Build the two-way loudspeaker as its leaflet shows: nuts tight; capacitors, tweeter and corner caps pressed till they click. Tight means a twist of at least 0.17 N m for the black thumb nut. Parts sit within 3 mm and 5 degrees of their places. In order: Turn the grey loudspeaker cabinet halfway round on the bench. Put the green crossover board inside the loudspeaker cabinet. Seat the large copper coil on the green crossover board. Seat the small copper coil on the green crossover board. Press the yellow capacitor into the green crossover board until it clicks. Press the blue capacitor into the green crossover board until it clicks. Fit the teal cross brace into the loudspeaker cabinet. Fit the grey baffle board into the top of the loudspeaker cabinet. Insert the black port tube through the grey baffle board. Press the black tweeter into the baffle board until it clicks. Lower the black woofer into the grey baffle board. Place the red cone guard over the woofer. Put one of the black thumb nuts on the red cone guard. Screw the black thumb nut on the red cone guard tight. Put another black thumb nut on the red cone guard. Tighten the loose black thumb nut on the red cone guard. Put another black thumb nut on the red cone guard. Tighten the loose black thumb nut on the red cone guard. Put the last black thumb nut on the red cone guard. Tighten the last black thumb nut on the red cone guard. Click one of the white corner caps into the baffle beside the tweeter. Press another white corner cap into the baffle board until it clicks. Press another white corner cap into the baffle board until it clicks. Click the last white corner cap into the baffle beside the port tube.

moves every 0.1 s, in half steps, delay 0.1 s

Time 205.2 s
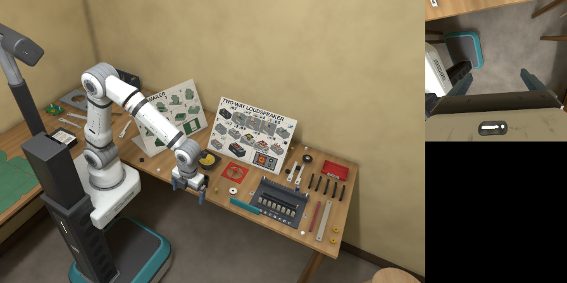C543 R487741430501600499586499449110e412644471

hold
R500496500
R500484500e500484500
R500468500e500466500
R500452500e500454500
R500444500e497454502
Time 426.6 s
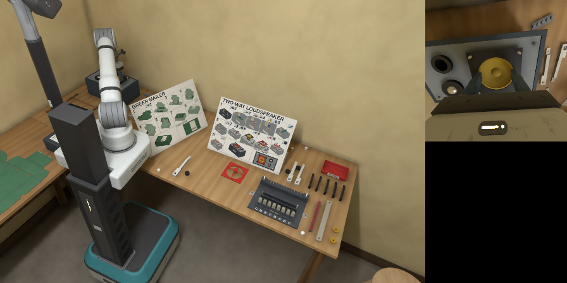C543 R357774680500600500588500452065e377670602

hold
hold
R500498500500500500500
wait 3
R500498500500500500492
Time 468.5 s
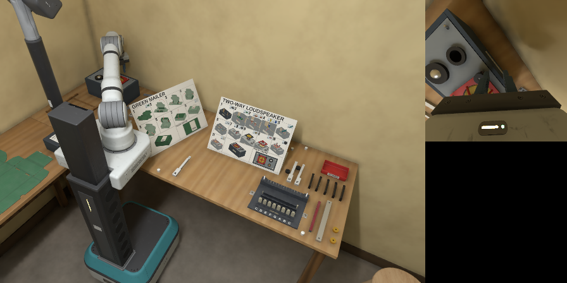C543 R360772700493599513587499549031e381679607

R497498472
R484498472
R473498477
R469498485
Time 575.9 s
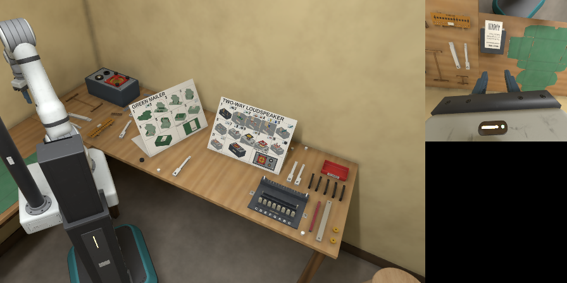C543 R289731562500600500471500404038e338621502

B541498499
B536498499
B529498499
B522498499
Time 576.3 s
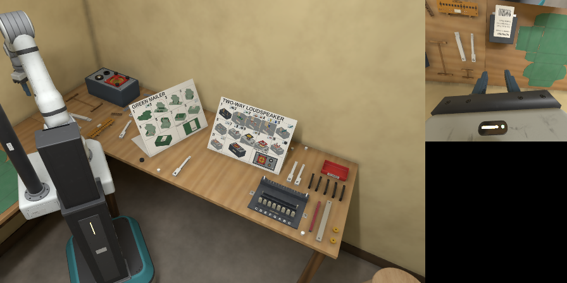C543 R282731576500600500471500404038e332621516

B515498500
hold
hold
hold
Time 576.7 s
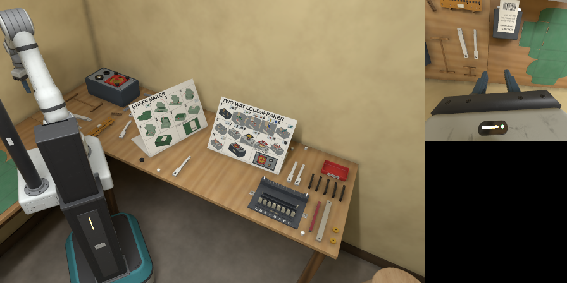C543 R281731579500600500471500404038e330621519

hold
hold
R510502497500496500500 B500500500
R526502491500492500500
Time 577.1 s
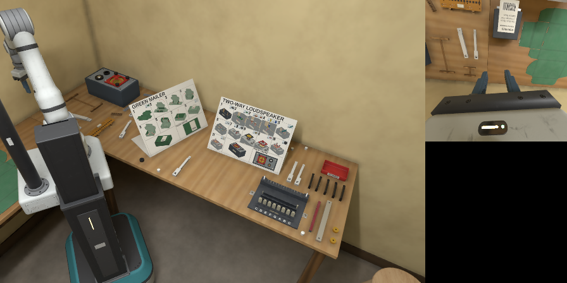C543 R281731579500600500472500404038e330620519

R551506485500482500500
R572510480500474500500
R593514474500468500500
R606516472500464500500
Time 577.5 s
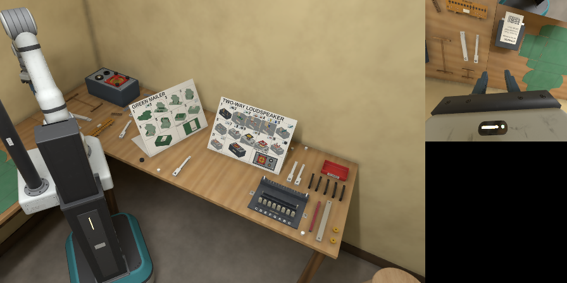C543 R295733575500600500488500401038e337618514

R612518470500460500500
R614518469500460500500
R614516469500462500500
R612516470499464498500
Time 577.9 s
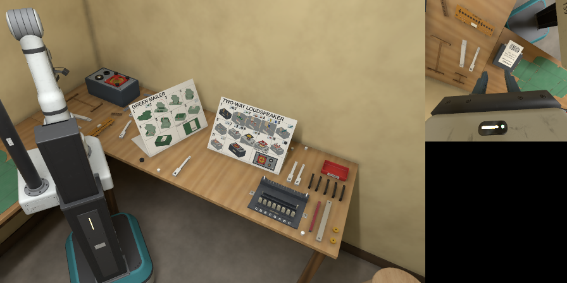C543 R318737569499600500516501401038e346615507

R613516472499466498500
R613514474499468498500
R614514473500470500500
R615514475502472499500
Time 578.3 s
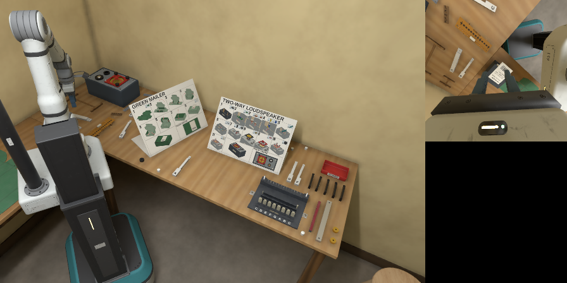C543 R342740563499600500538500407038e352614500

R615512478500476497500
R615512478500478497500
R615512478499482498500
R617514476499484498500
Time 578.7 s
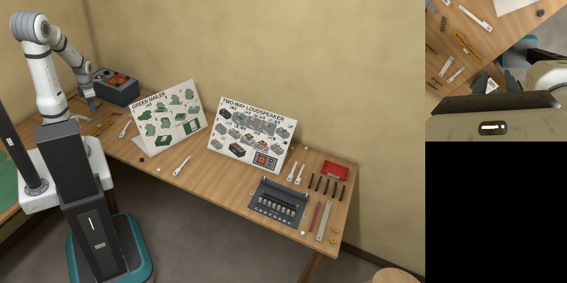C543 R365743559499600500552501415038e355614499

R615518475499486498500
R613526472500488497500
R607534466500490497500
R602542460500490497500
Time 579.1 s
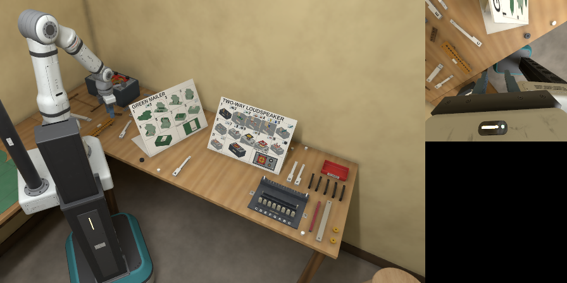C543 R388748553499600501560501420038e361615504

R596552455
R589560449499496498500
R580568446
R571576445
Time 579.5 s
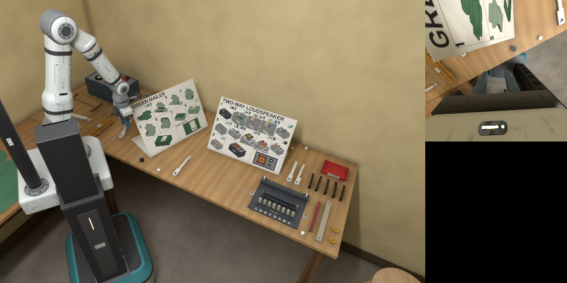C543 R406759542500600500563501422038e376618512

R562586449
R554592455
R541592468
R527584480
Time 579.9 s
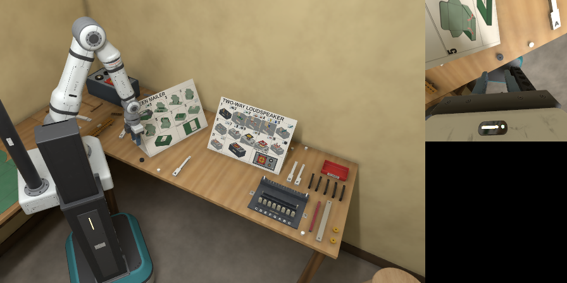C543 R417778533500600500563500422038e398629520

R514562492
R505540496
R502518499
hold
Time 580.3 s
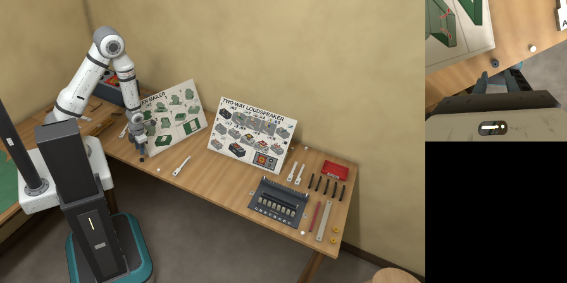C543 R419787532500600500563500422038e408636525

hold
hold
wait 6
R501502502
hold
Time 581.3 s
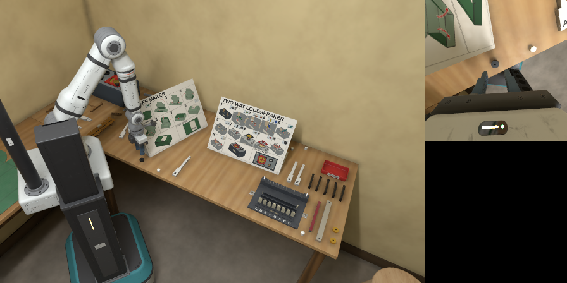C543 R419787532500600500563500422038e408637525

R500500500
hold
R500502500
R500512500
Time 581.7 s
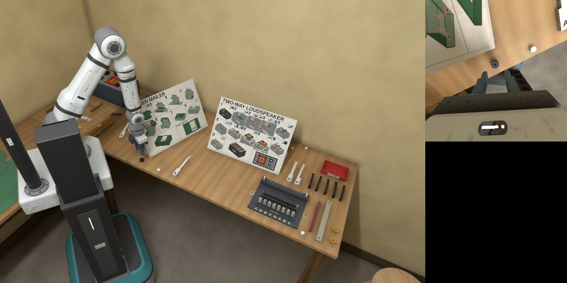C543 R419787532500600500563500422038e408637525

R500524503
R500546503
R501562504
R500562503
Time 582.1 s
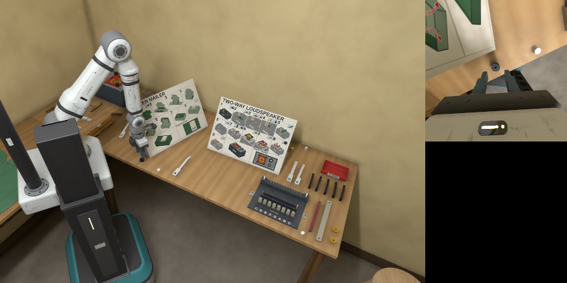C543 R419796533500600500562500422038e415645530

R500548503500498500500
R498534501
R500526500
R500516500
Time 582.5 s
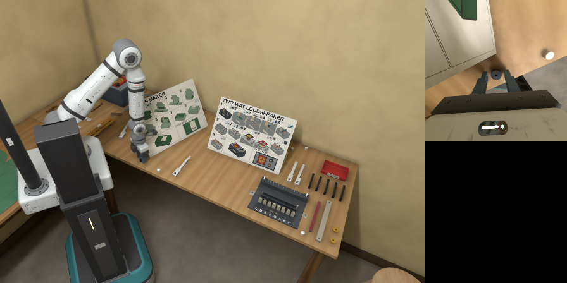C543 R419804533500600500563500423038e420653534

hold
hold
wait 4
R500500500500500500463
hold
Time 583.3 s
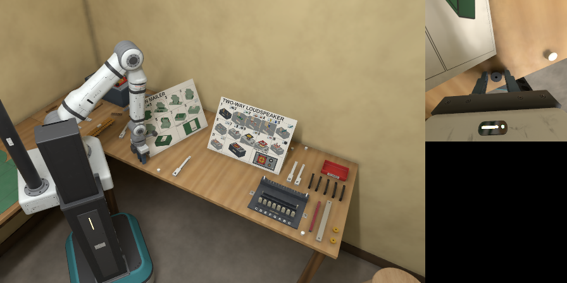C543 R419805533500600500563500422038e421653534

hold
hold
hold
hold
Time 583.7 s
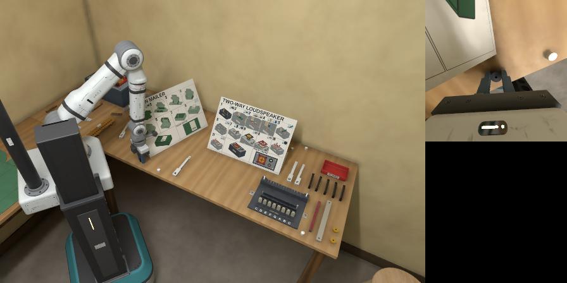C543 R419805533500600500563500422024e421653534

R500494500
R500486500
R500468500
R500448500
R500424500
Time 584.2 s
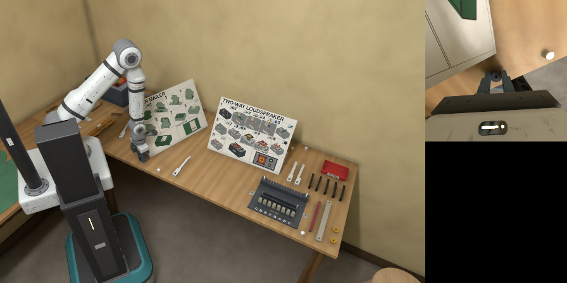C543 R419801533500600500563500422024e417647531

R498404501
R493392508498498501500
R483390515498492501500
R471394528500486500500
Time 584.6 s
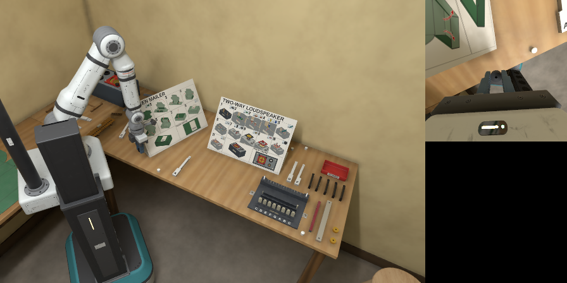C543 R418781534500600500564500423024e398629521

R456404542501480502500
R443418554501472502500
R433434564501466502500
R428448570500464500500
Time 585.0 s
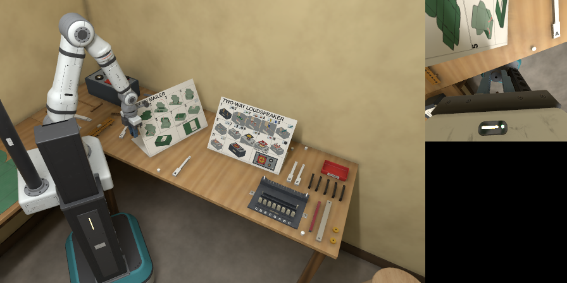C543 R409762543500600500576500435024e377619514

R424460576498462501500
R424468583500462503500
R426474589501462502500
R431480592501462502500
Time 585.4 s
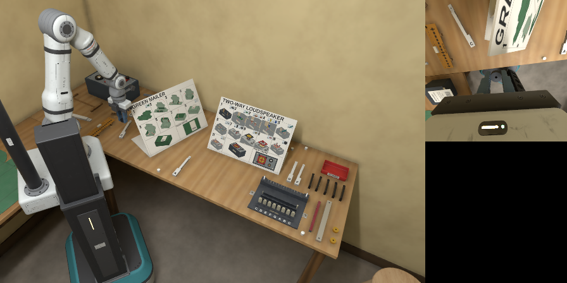C543 R393753559500600499590499456024e366617515

R435488597501464502500
R441496603501466502500
R448504608501466502500
R453510609501468502500
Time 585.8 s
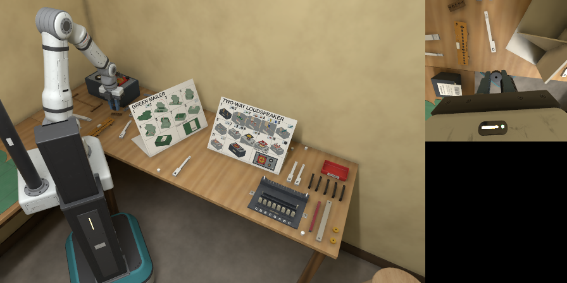C543 R380751578500600499598499480024e363620525

R457514611501470502500
R460518611501472502500
R463518612501474502500
R463518612503474500500
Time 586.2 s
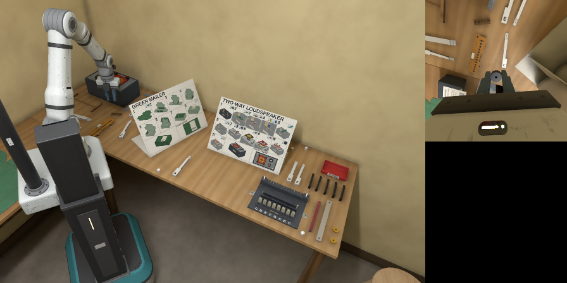C543 R371753600500600499600500501024e361627541

R462516610502474499500
R458514608502476499500
R458514608501478502500
R458514608501478502500
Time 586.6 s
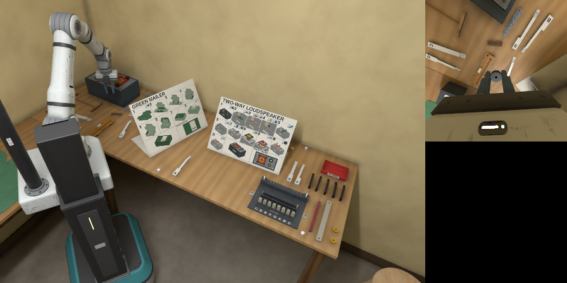C543 R363756623500600500598500519024e357637556

R458512608501478502500
R455510608502478499500
R454510606502478499500
R455510605501478502500
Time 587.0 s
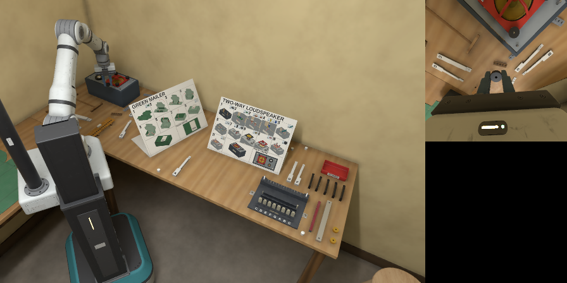C543 R353759645500600500594500534024e353651569

R455510605501480502500
R457508601501482502500
R462508590502484499500
R471506568503486500500
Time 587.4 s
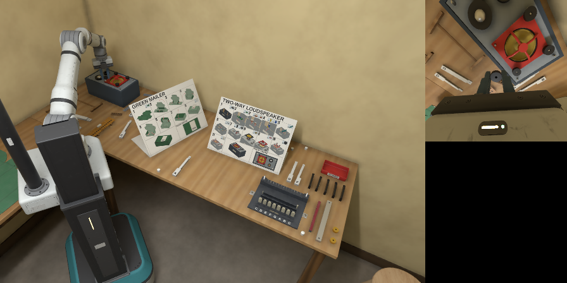C543 R344761666500600499588501547024e348671581

R482504546503490500500
R491500524
hold
R498500501500500500500
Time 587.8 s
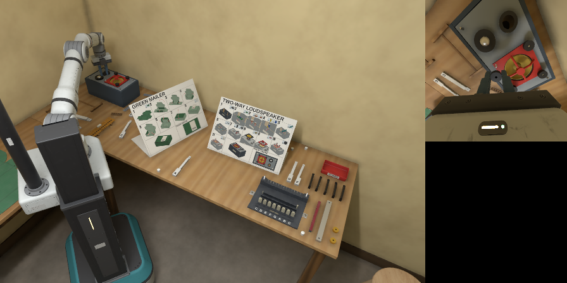C543 R341761674500600500585500552024e347679585

R500498500
hold
hold
hold
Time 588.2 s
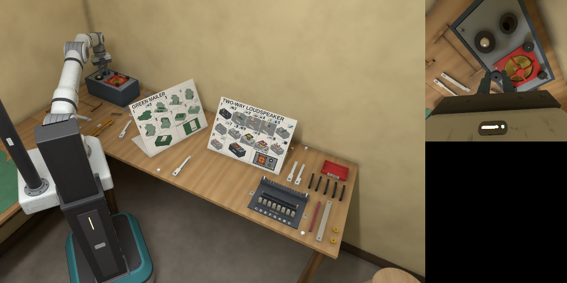C543 R340761675500600500585500552024e347679585

hold
R500506500
R500514503
R500520503
R498522501
R500524500
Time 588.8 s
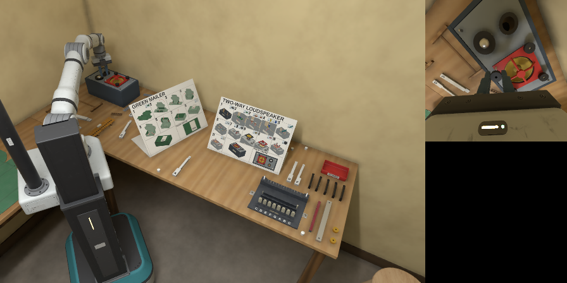C543 R340764675500600500585500552024e347682585

R500524500
R500520500
R500516500
hold
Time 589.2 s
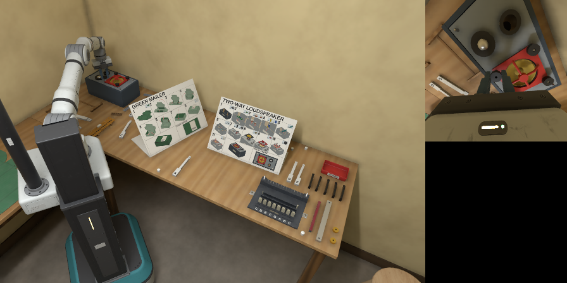C543 R340769675500600500585500552024e347684586

R500504500
R500504500
hold
R500500500
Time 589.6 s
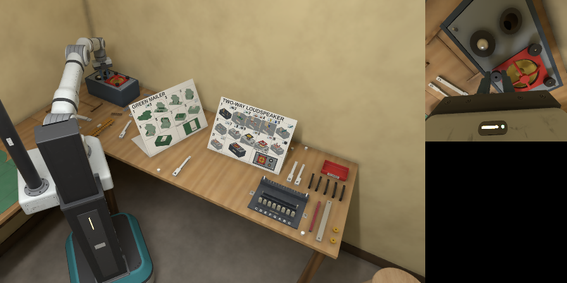C543 R340770675500600500585500552024e347684586

hold
hold
R500506500
R500514500
R500514500
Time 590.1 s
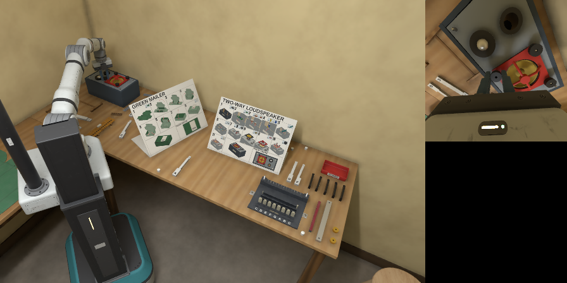C543 R340771675500600500585500552024e347685586

R500508500
hold
R500502500500508500500
R500502500500546500500
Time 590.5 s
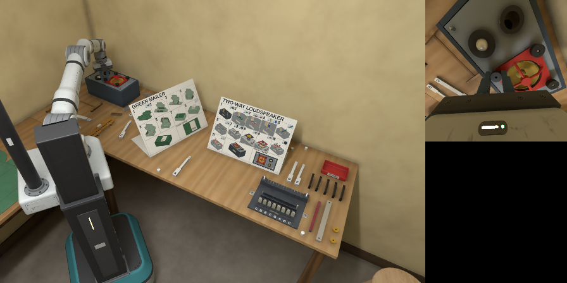C543 R340772675500600500586500551023e347685587

R500502500500588500500
R500502500500612500500
R500502500500618500500
R500502500500620500500
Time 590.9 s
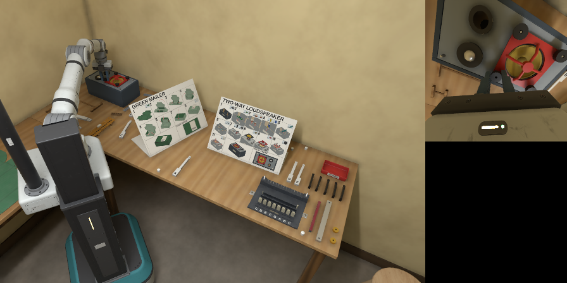C543 R340772675500600500599500483023e347685587

R498502501499620498500
R498502501499618498500
R498502501499618498500
R498502501500618500500
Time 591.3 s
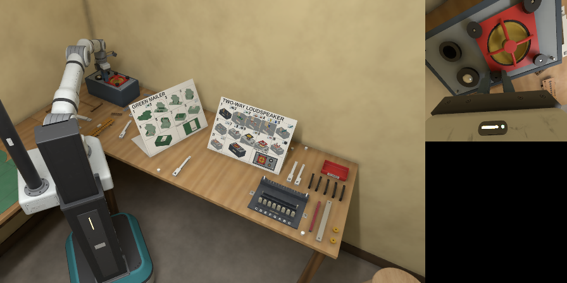C543 R341772675500600500554500416023e347685587

R498502501500620500500
R498502501499620498500
R497502502499618498500
R497502502499618498500
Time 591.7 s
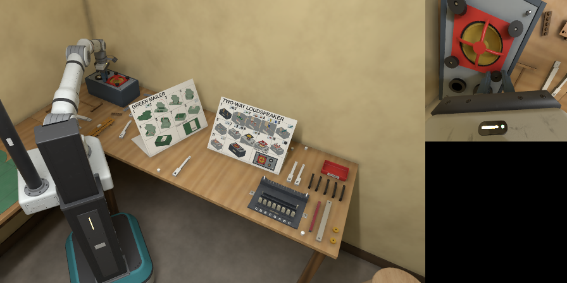C543 R341772675500600500473500404023e347685587

R497502502500618500500
R497502502500618500500
R498502504500612500500
R498502504500574500500
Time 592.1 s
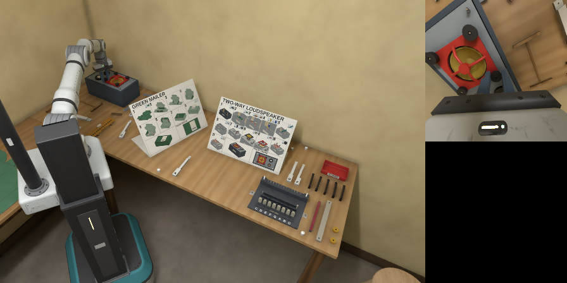C543 R341772675500600500411500453023e347685587

hold
hold
hold
R498502504500500500510
R498502504500500500508
